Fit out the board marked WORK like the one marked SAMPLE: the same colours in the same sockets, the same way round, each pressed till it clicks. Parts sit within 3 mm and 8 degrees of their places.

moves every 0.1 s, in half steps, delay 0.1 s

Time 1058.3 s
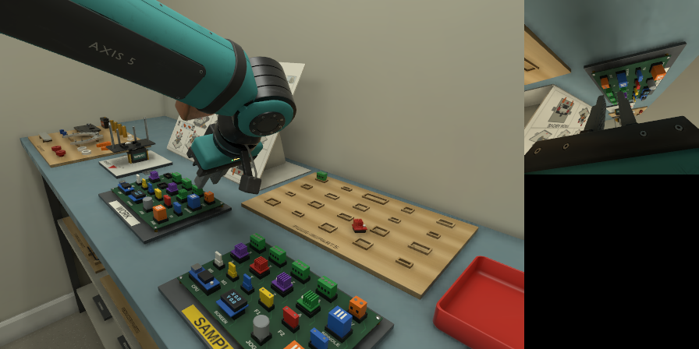C522 R477564397456574551424500435022

R617488543
R618492547500498500500
R617496551
R614498556
R610500559500498498500
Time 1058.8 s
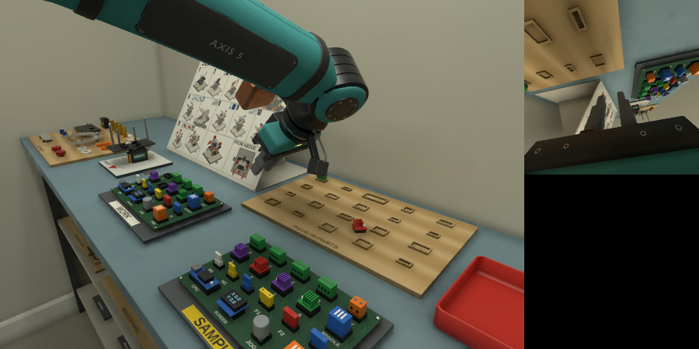C522 R503562407455574550425500433022

R607502563
R605504570
R597510572502498500500
R587518572
R570522564
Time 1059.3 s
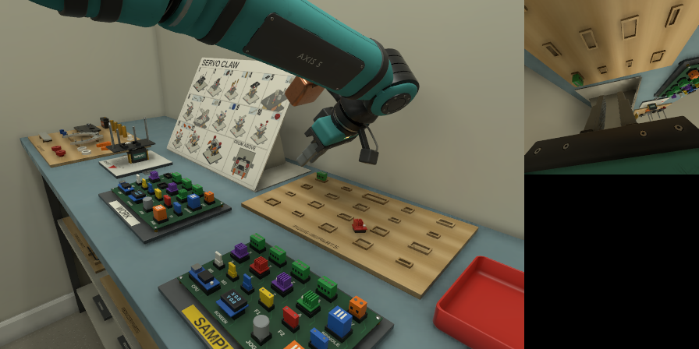C522 R526564422455574549427500432022

R551524552500500500500
R530518534
R512510518
hold
R498498500
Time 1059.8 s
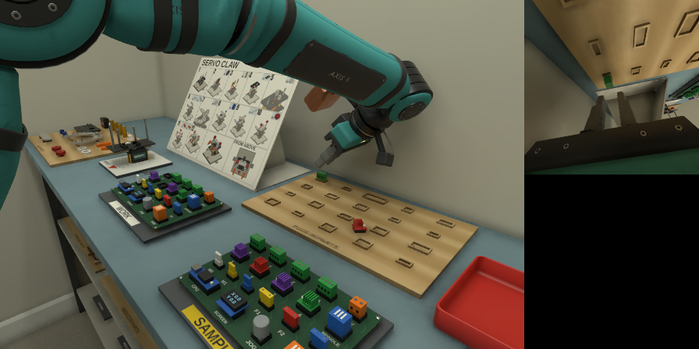C522 R533568430454574549427500432022

hold
hold
R498516499
R498532499
R498538500
R498528500
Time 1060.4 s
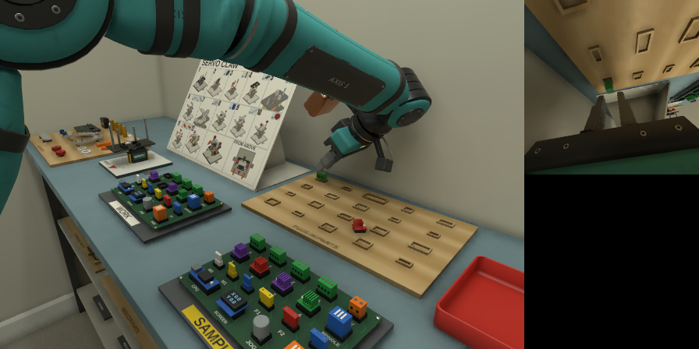C522 R533573430454574549427500432022

R498514500
hold
R498500499
hold
hold
R498496499500500500478
